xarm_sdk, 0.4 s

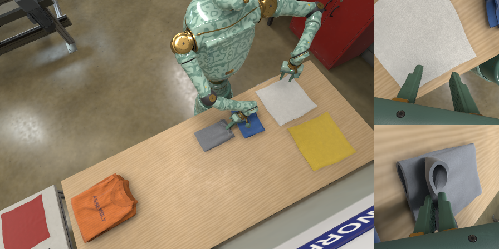R 398 -135 851, 5 -72 -69, -1 -69 72, 7. L 329 295 1012, 6 -6 -100, -70 -71 0, 42. Base. Camera 765 -480 2189, -36 8 -93, 44 89 -9
right.set_servo_cartesian([397.8, -134.5, 850.7, 134.0, -2.4, 1.8])
right.set_gripper_position(57)
left.set_servo_cartesian([329.5, 295.3, 1012.3, -179.9, -4.9, -44.7])
left.set_gripper_position(326)
base.move(0.0, 0.0, 0.0)

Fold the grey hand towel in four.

right.set_servo_cartesian([397.2, -131.6, 848.4, 133.6, -2.7, 1.8])
right.set_gripper_position(38)
left.set_servo_cartesian([329.5, 294.9, 1012.4, -179.9, -4.9, -44.7])
base.move(0.0, 0.1, 0.0)
